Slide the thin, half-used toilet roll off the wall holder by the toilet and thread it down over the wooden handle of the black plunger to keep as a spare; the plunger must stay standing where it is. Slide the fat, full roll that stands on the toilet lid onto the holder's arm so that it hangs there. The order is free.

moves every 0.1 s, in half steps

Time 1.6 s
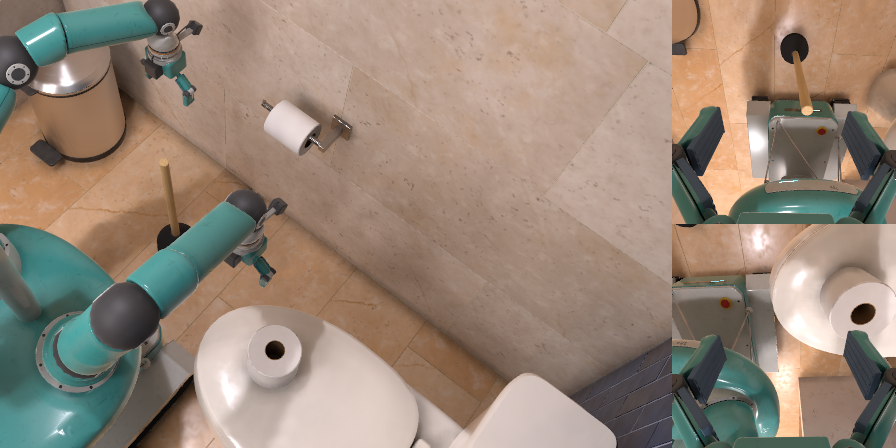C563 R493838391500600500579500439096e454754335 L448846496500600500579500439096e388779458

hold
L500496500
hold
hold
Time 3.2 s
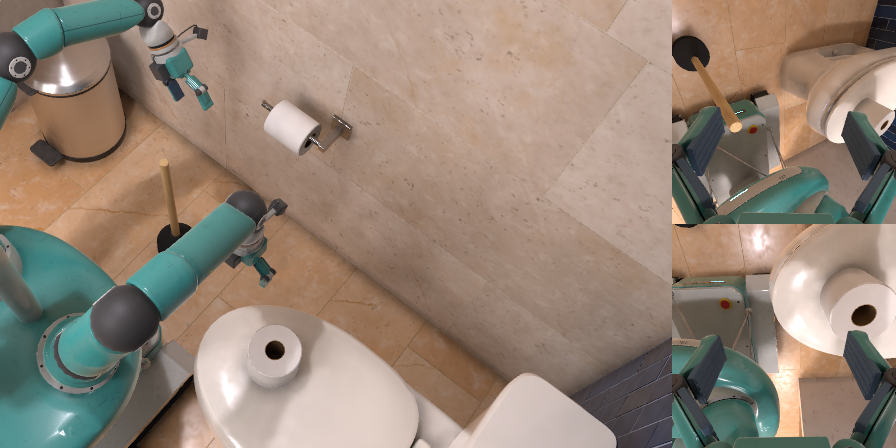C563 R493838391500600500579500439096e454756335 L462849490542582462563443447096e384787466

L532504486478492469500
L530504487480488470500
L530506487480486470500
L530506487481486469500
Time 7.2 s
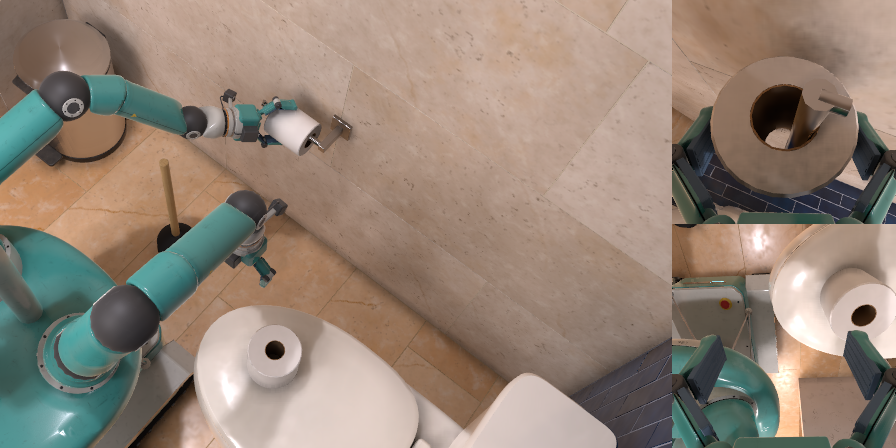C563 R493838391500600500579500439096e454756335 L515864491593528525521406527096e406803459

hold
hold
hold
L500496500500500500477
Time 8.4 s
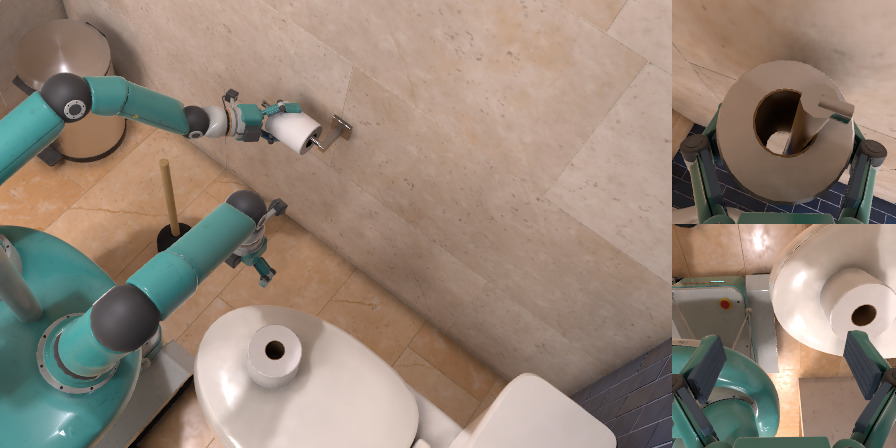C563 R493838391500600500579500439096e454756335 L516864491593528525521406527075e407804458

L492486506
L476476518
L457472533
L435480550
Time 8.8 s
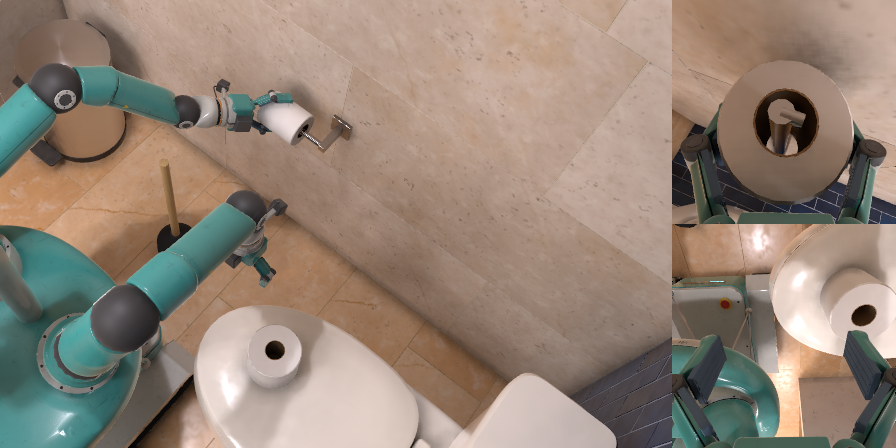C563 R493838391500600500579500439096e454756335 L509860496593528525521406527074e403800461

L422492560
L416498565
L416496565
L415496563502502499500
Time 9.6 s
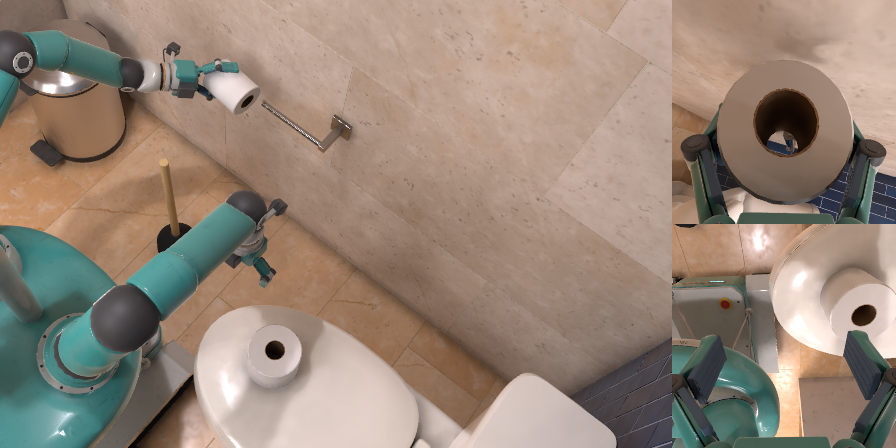C563 R493838391500600500579500439096e454756335 L479859513595525518523403512074e380796474

L478496472532524498500
L480498470532524498500
L480498470530524500500
L480498470530524500500
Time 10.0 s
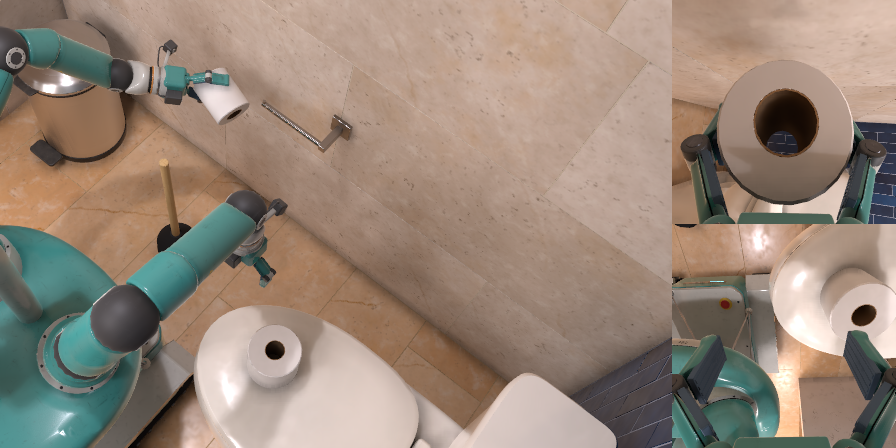C563 R493838391500600500579500439096e454756335 L475859507597522506522404485074e377795475

L480498470530524500500
L480496470530524500500
L478496472530524500500
L478498472530526500500
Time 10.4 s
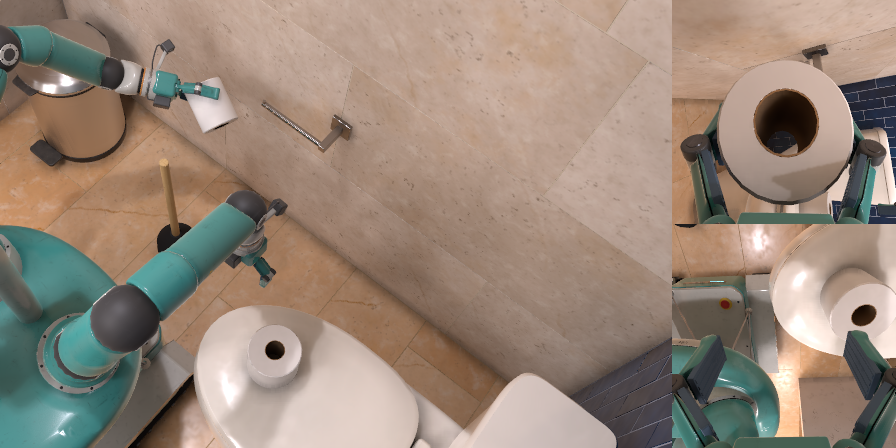C563 R493838391500600500579500439096e454756335 L470860501597522493517410460074e374794476

L478500472530526500500
L478498472530524500500
L477496470530524500500
L478496472530524500500
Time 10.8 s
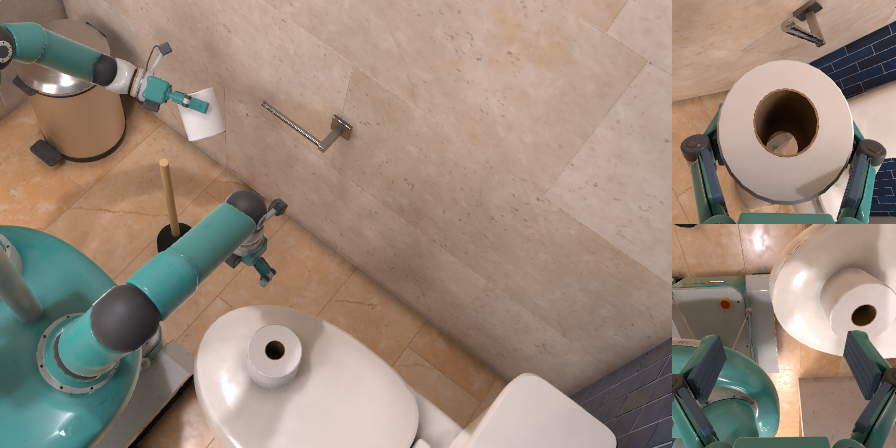C563 R493838391500600500579500439096e454756335 L465860495595524481508422438074e371793476

L478498472530524500500
L480500470530524500500
L478498472530524500500
L478498472530524500500
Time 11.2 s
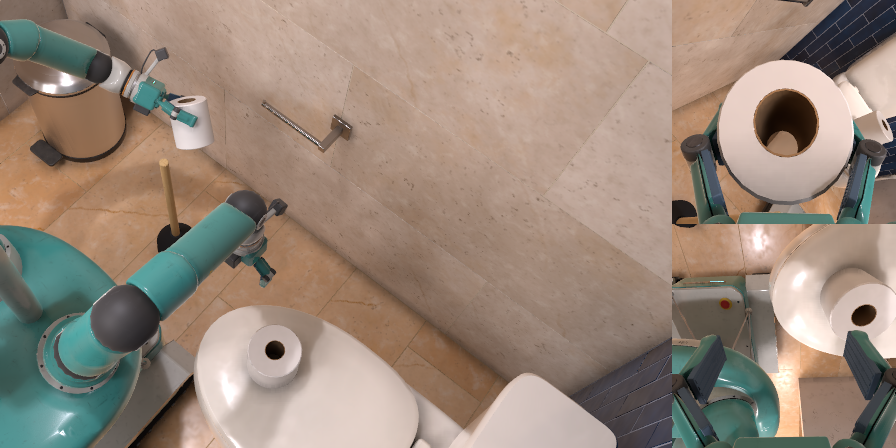C563 R493838391500600500579500439096e454756335 L461860489591530470495438422074e369791476

L477498470531526501500
L478498469531526501500
L478498472530524500500
L478498472530524500500
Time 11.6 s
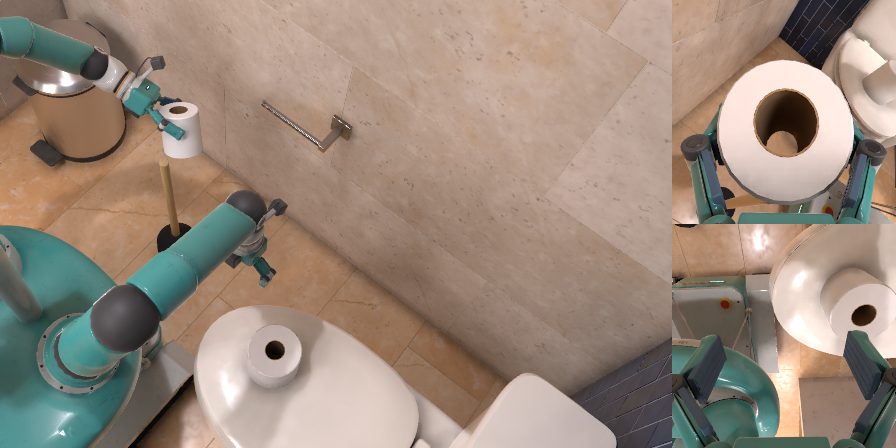C563 R493838391500600500579500439096e454756335 L456860483584538462480457412074e367787474

L478498472530524500500
L478500472530524500500
L476498473530524500500
L478498472530524500500
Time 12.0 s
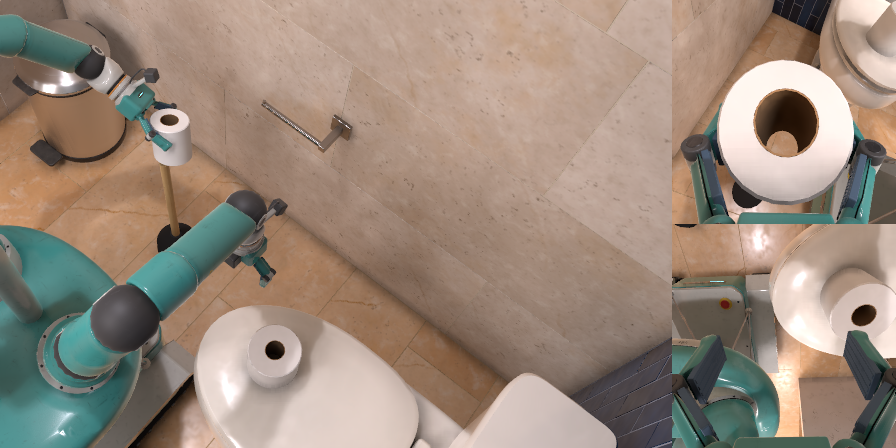C563 R493838391500600500579500439096e454756335 L451861476577547457463478410074e365783471

L478498472530524500500
L478500472530524500500
L479498476528522501500
L485498481520516500500
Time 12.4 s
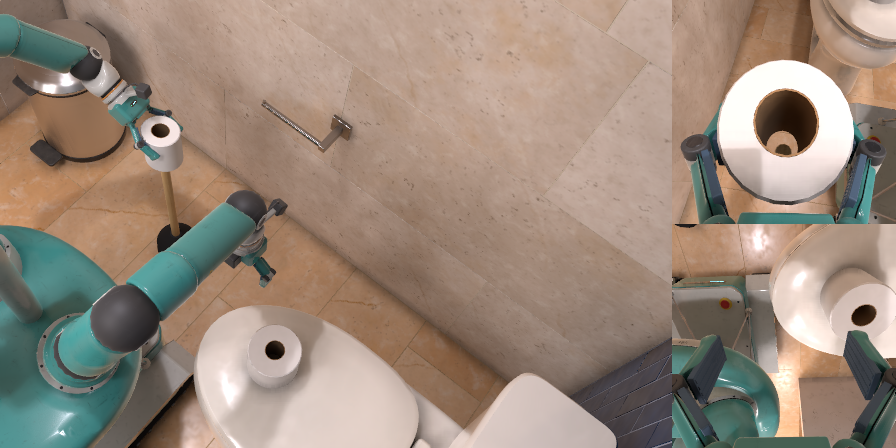C563 R493838391500600500579500439096e454756335 L447861471570556456449497414074e364778467

L491498489513510500500
L495498494506506501500
hold
hold
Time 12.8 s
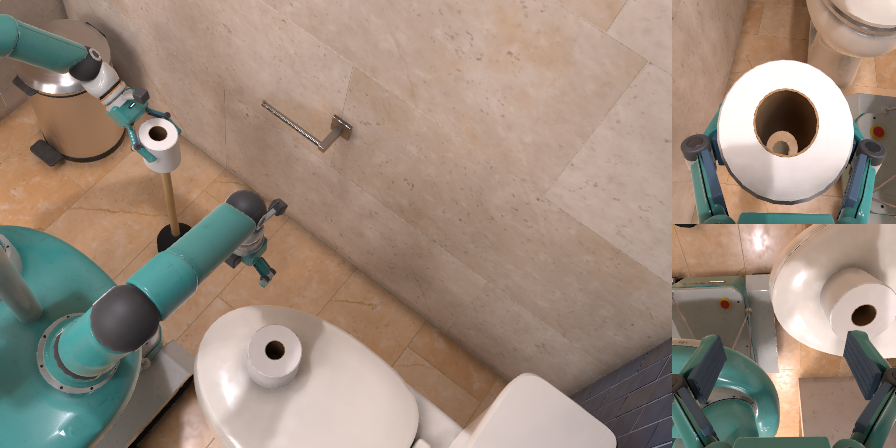C563 R493838391500600500579500439096e454756335 L446861470568558456446500416074e363777466

L500502500
L500510500
L501524502
L501538502
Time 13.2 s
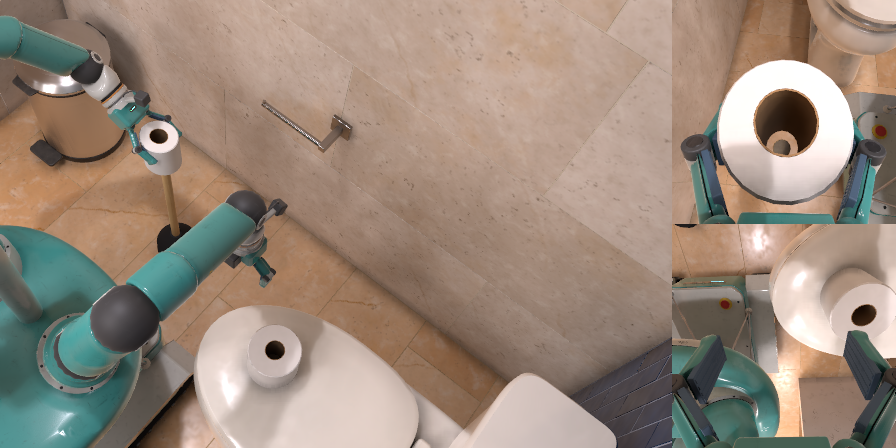C563 R493838391500600500579500439096e454756335 L446865470568558456445500416074e364778468

L500552500
L500564500
L500582500
L498598501
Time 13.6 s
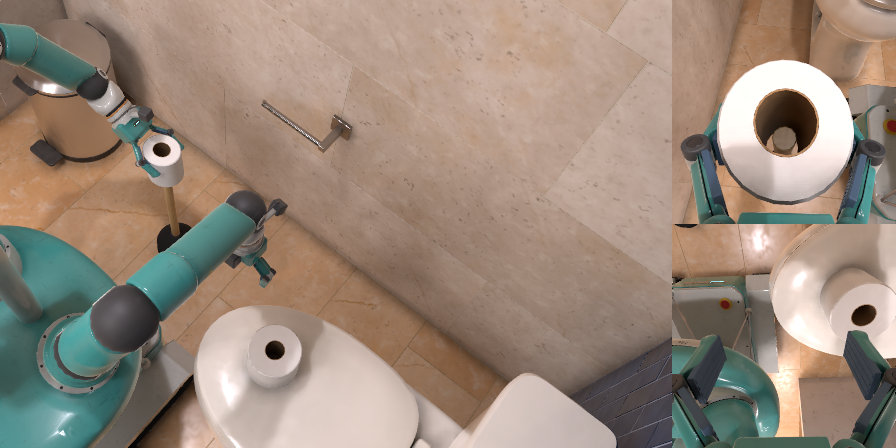C563 R493838391500600500579500439096e454756335 L446881470568558455445500416074e369787474

L499604498
L500604500
L500604500
L498606501
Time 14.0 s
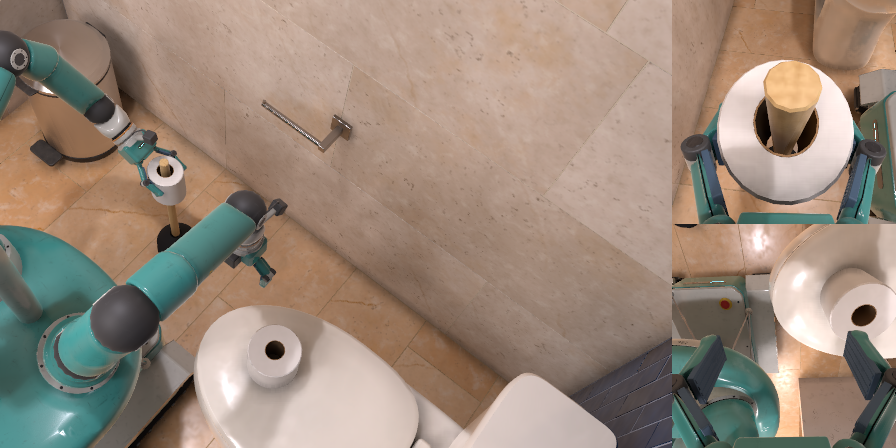C563 R493838391500600500579500439096e454756335 L446905470568558455445500416074e374805481

L497606500
L499606498
L500604500
L500604500
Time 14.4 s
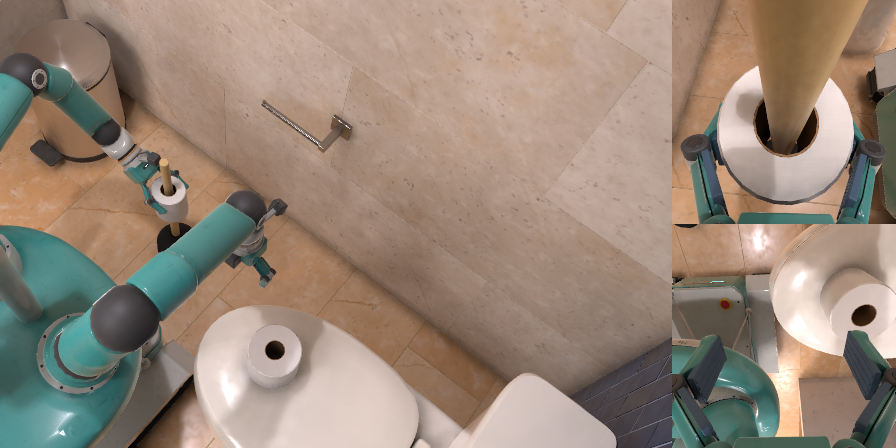C563 R493838391500600500579500439096e454756335 L446928470568558455445500416074e377826485

L498604501
L500604500
L500602500
L500596500
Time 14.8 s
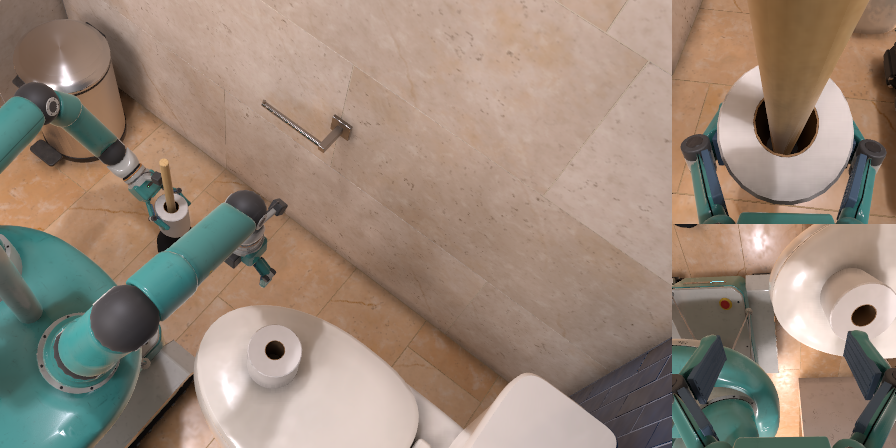C563 R493838391500600500579500439096e454756335 L446951470568558455445500416074e379849484

L498576501
L498550501
L498528501
L500514500
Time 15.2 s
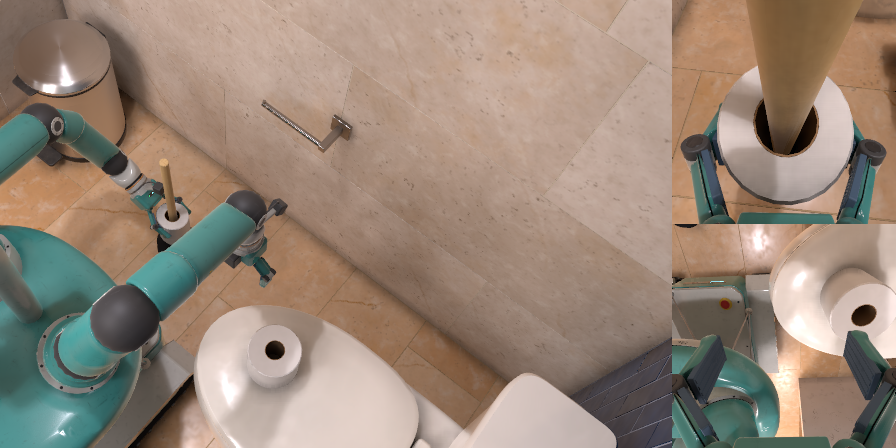C563 R493838391500600500579500439096e454756335 L446962470568558455445500416074e379863480

L500504500
hold
hold
R507504489500500500462 L500496500502500499522
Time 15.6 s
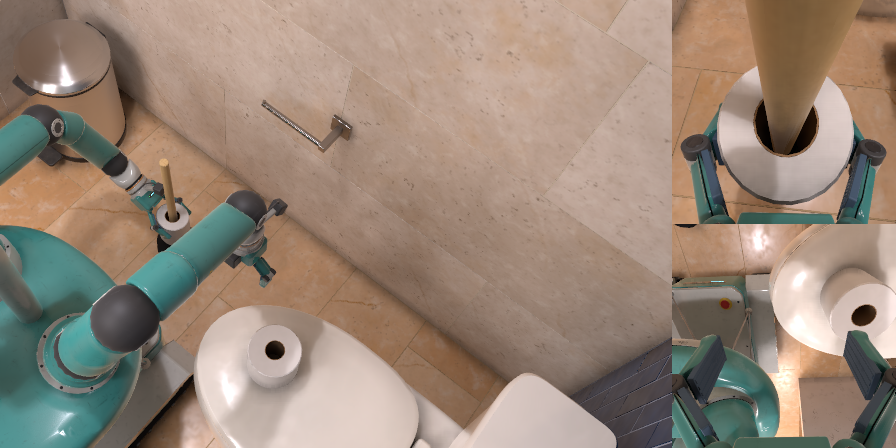C563 R493838391500600500579500439096e454756335 L446962470568558456446500416074e379864480

R514510476
R529520455 L500498500
R541530438
R548536425 L494492502
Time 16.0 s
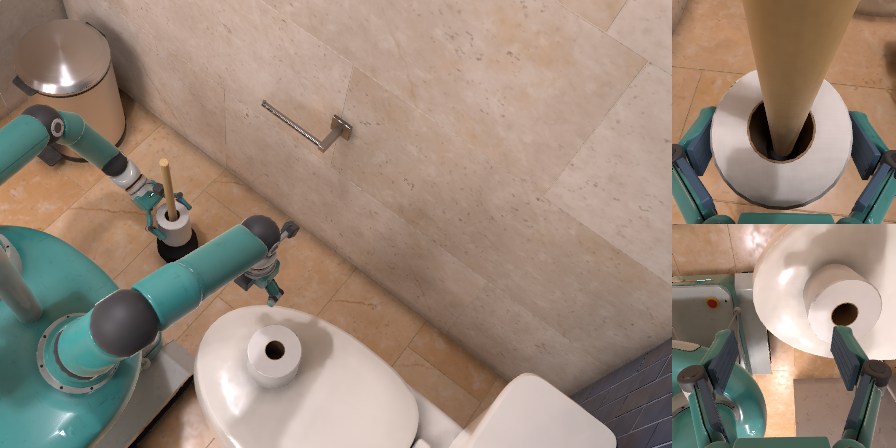C563 R500844380499600500579501439072e454756334 L446962470569558456446501416096e379864480

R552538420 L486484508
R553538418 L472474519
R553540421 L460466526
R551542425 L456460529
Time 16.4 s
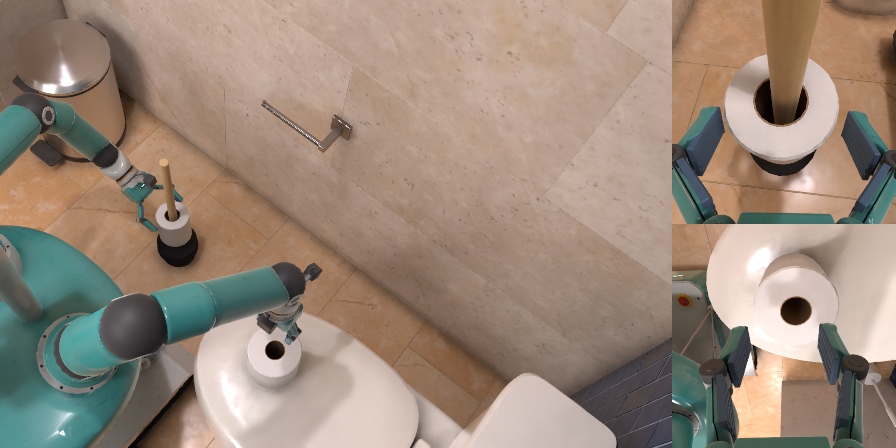C563 R512853363499600501579501439058e457758333 L439957474569558456446501416096e374858483

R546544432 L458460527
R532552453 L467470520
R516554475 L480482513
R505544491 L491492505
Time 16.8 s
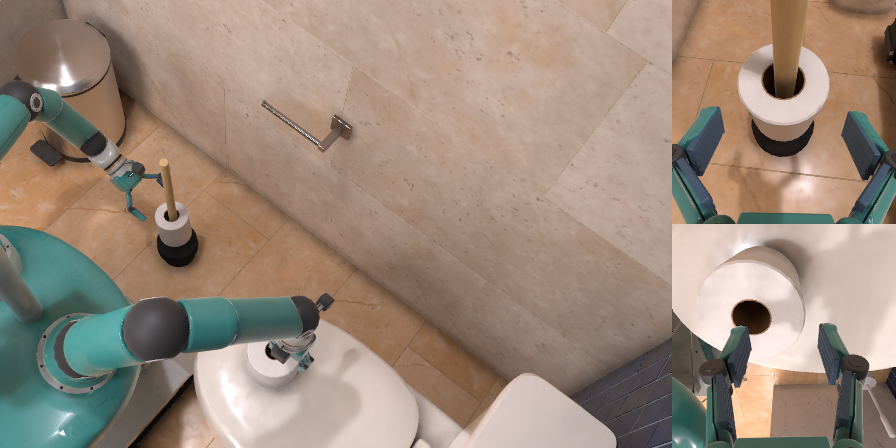C563 R518864354499600500579501439058e464761333 L433952478569558456446501416096e369852487

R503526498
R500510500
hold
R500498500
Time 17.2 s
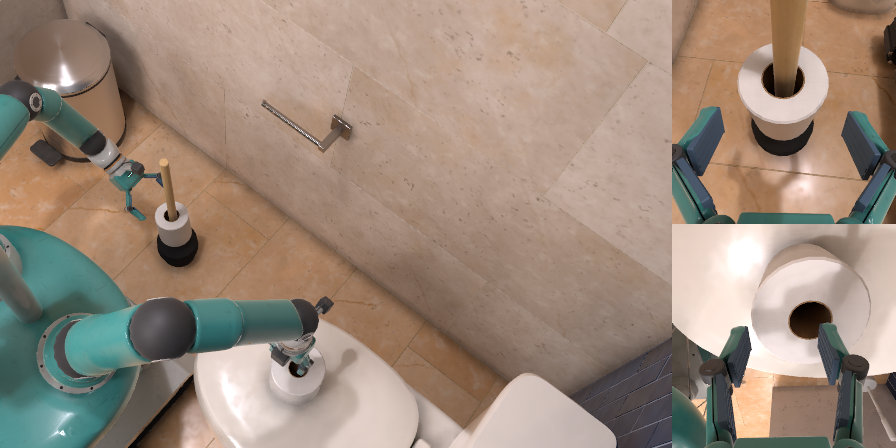C563 R518867354500600500579500439058e466762334 L433951478569558456446501416096e368852487

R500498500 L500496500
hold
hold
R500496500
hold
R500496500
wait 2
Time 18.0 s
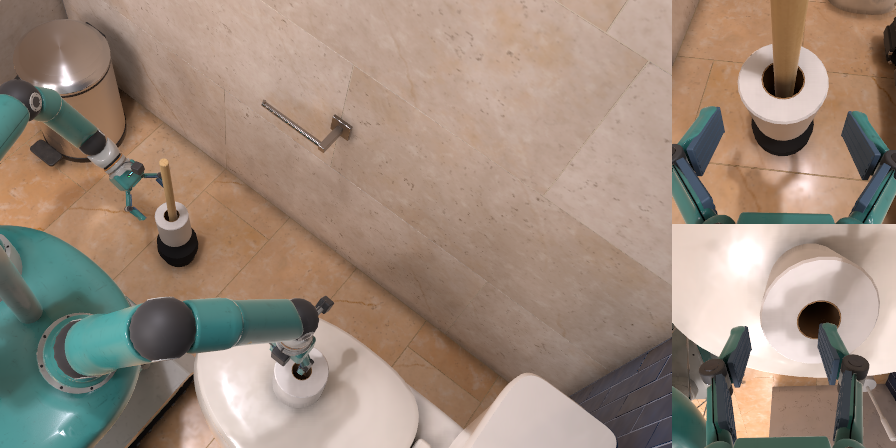C563 R518866355500600500579500439058e466762334 L433951478569558456446501416096e368852487

R505496494
R515496486
R528498478
R541500471
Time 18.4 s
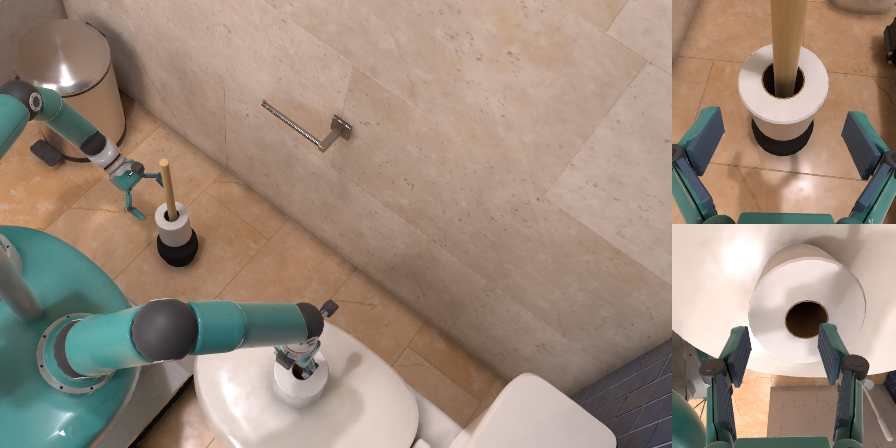C563 R521866352500600500579500439058e468763333 L433951478569558456446501416096e368852487

R547500466
R547498466
R535496473
R519498483
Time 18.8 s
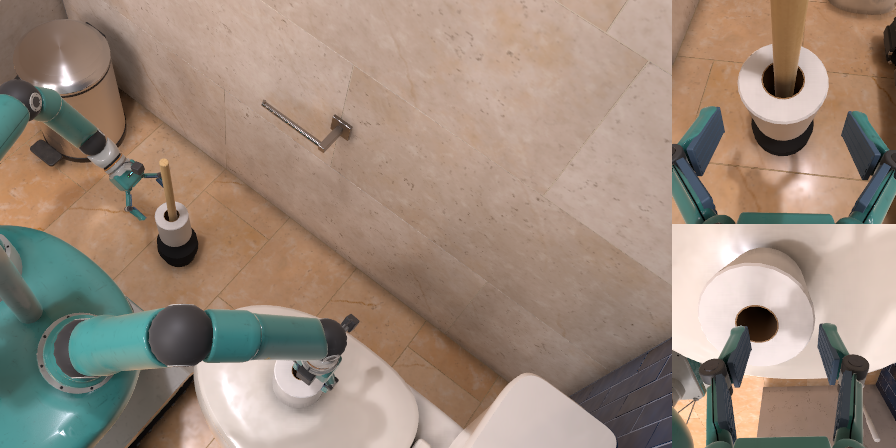C563 R530866345500600500579500439058e473767333 L433951478569558456446501416096e368852487

R508498491
R503498498
hold
hold
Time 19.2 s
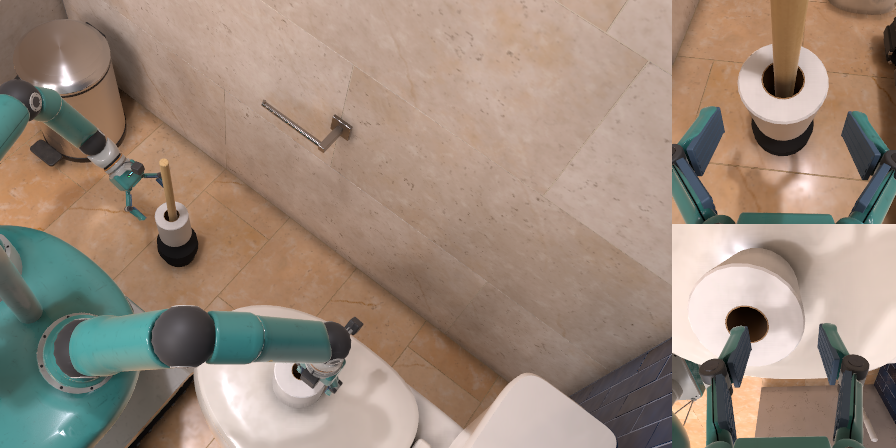C563 R532866344500600500579500439058e474767333 L433951478569558456446501416096e368852487

R500502500
R500508500
R498522501
R498532501
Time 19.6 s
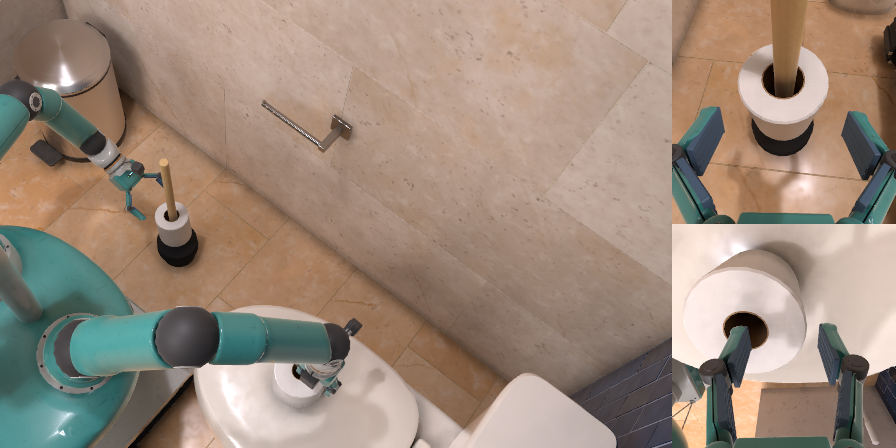C563 R532870345500600500579500439058e475768333 L433951478569558456446501416096e368852487

R500538500
R500536500
R500528500
R499516498
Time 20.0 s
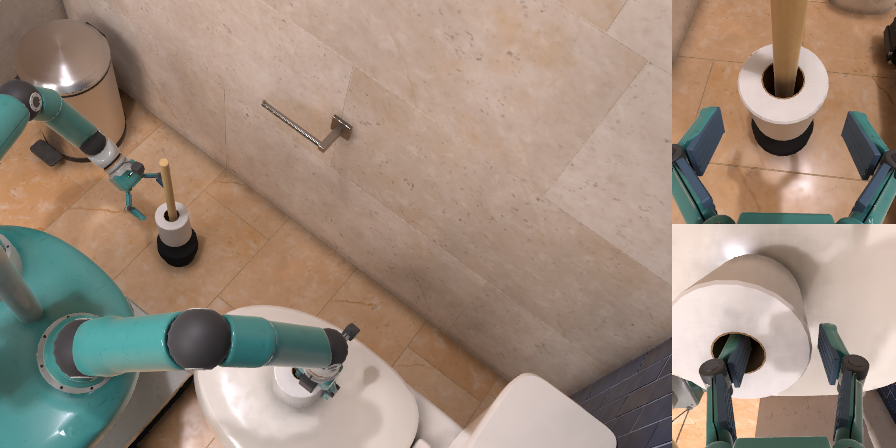C563 R532877345500600500579500439058e479771333 L433951478569558456446501416096e368852487

R499506498
hold
R500498500
R500498500502500499474
hold
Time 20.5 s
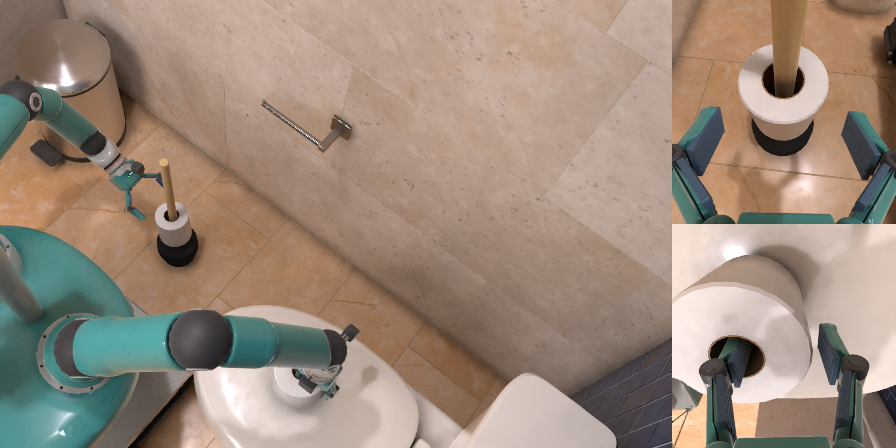C563 R532878345500600500579500439058e479771333 L433951478569558456446501416096e368852487

hold
hold
hold
hold
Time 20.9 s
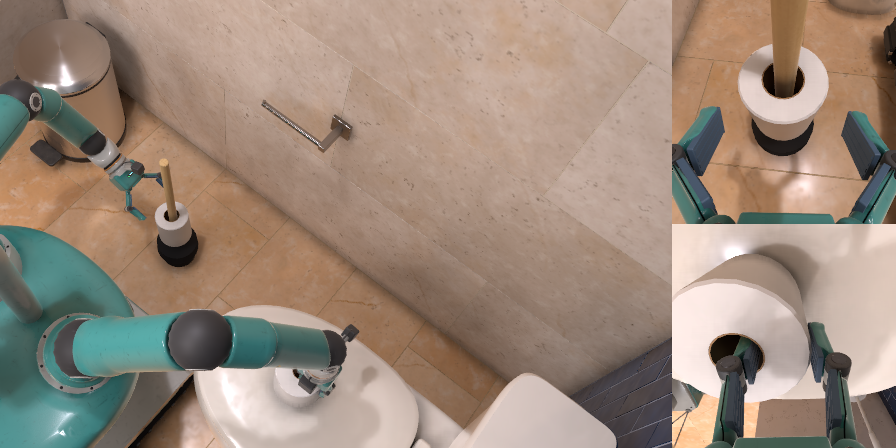C563 R532878345500600501579500439039e479771333 L433951478569558456446501416096e368852487

hold
R500498500500500500490
hold
hold
